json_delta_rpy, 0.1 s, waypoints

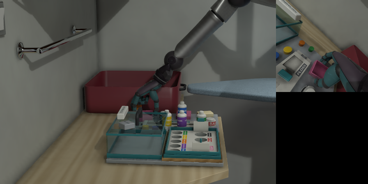R 680 -43 43, 0 0 -100, 91 42 -1, 59, tips 15 9 125, 24 86 126, 6 80 125, -10 40 66, -22 39 60. Base. Camera -86 1557 541, 44 -87 -23, -90 -44 -2

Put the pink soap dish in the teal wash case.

{"arm": {"position": {"x": 0.0, "y": 0.1, "z": -0.1}, "rotation": {"roll": 0.3, "pitch": -0.4, "yaw": -0.8}, "grip": 0.55, "thumb": {"thumb_x": 0.0, "thumb_y": 4.0, "thumb_z": 0.0}, "index": {"index_x": 0.0, "index_y": -2.0, "index_z": 0.0}, "middle": {"middle_x": 0.0, "middle_y": -5.0, "middle_z": 0.0}, "ring": {"ring_x": 0.0, "ring_y": 0.1, "ring_z": 0.0}, "little": {"little_x": 0.1, "little_y": 0.0, "little_z": -0.1}}, "base": {"forward": -0.5, "left": 0.6, "turn_left": 0.0}}
